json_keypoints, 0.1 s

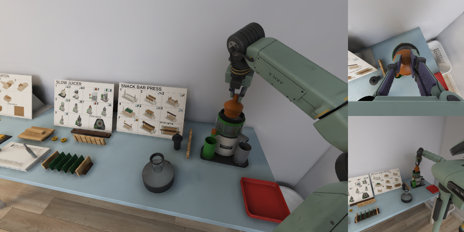R 826 44 338, 52 -6 -85, -12 -99 0, 21. Base. Camera 235 39 605, 73 36 -58, 45 -90 0
{"arm": {"points": [764.4, 51.8, 440.2, 828.9, 64.6, 337.7, 823.9, 23.9, 337.7]}, "base": [0.0, 0.0, 0.000]}

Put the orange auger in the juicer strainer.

{"arm": {"points": [786.0, 48.8, 432.8, 849.2, 51.2, 330.4, 846.7, 31.3, 330.3]}}
